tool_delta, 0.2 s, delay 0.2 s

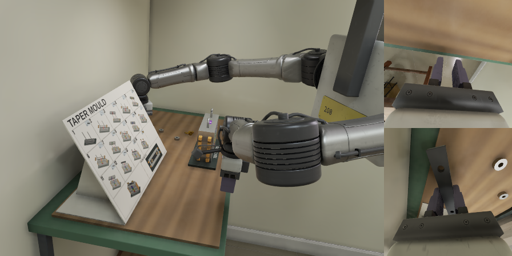R -180 480 1146, -1 100 1, 91 1 42, 24. L 143 474 737, -2 100 1, 18 0 98, 23. Base. Camera 542, 3 38 92, 100 -8 0

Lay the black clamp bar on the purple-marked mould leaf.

R444570441499499518487 L499500501500500500500 B500500500
